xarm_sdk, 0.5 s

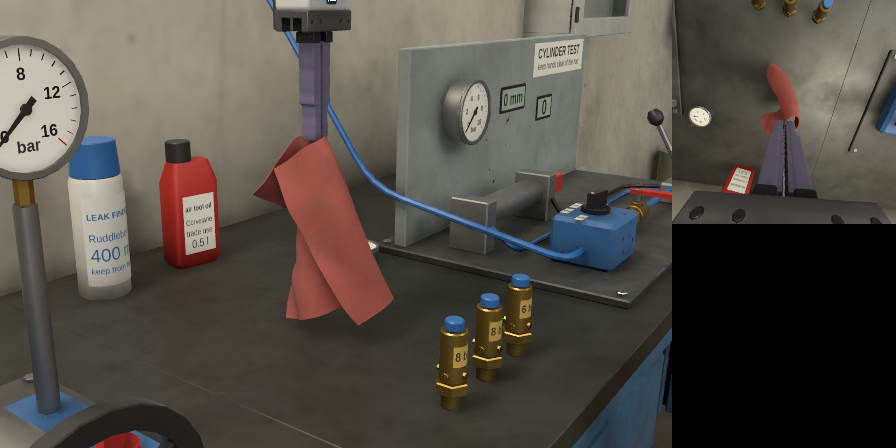R 447 138 236, 0 1 -100, -10 100 1, 2. Camera -49 746 361, 59 -76 -28, -79 -61 0
arm.set_servo_cartesian([447.0, 137.6, 235.9, 179.7, 0.0, -174.3])
arm.set_gripper_position(20)

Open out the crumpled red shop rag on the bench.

arm.set_servo_cartesian([411.0, 24.3, 234.8, 179.9, 0.2, -177.7])
arm.set_gripper_position(0)
